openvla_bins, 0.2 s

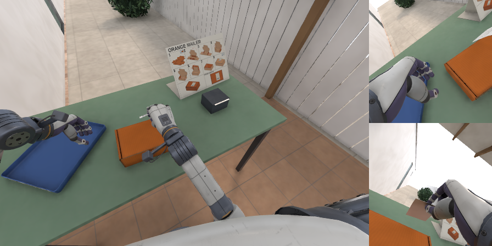R -136 -35 587, -48 -14 87, -24 -93 -28, 0, tips 15 42 123, 16 54 124, 6 44 67, -10 42 59, -21 40 54. L -364 51 553, 25 60 76, 23 73 -65, 31, tips 15 -23 124, 21 -70 125, 4 -70 125, -13 -71 121, -27 -73 109. Base. Head -13 50. Camera 1410, 0 -64 -77

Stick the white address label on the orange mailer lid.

113 136 122 129 129 130 0 128 128 128 128 128 128 128 128 128 128 128 128 128 128 128 128 128 128 128 128 128 84 128 128 128 128 128 128 128 128 128 128 128 128 128 128 128 128 128 128 128 128
